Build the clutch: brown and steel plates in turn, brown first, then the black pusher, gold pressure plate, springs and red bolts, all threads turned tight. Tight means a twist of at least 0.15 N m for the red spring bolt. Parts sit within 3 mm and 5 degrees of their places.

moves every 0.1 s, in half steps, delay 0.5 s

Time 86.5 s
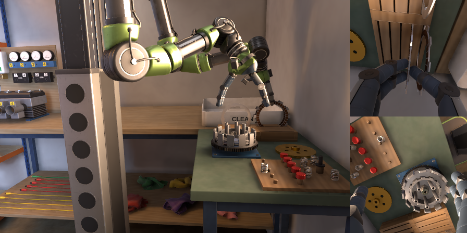C512 R553532451499599489411504545126t500425646i512574647m488574647e467498419 L598544517526596493514503599000t500508646i512492647m488492647e498497524

L494416497494498499500
L487422496486496500500
L481448490475490497500
L472476487465488496500
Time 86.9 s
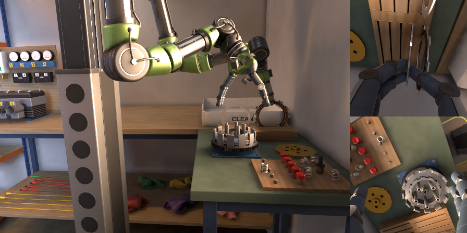C512 R553532451499599489411504545126t500425646i512574647m488574647e467498419 L598543516526596493514503599000t500506644i512493646m488492646e498497524

L465496482459486497500
L461500481457484497500
L457500477457484497500
L454502476457484496500
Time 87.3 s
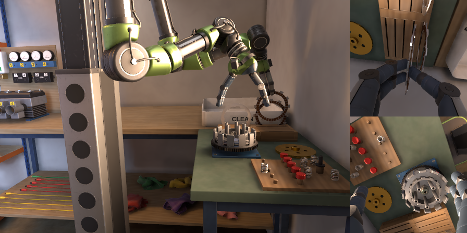C512 R553532451499599489411504545126t500425646i512574647m488574647e467498419 L597531516526596490513506599000t500506644i512493646m488492646e499497524

L452502472457484496500
L448502470457484496500
L444502469457484496500
L441504467457486496500
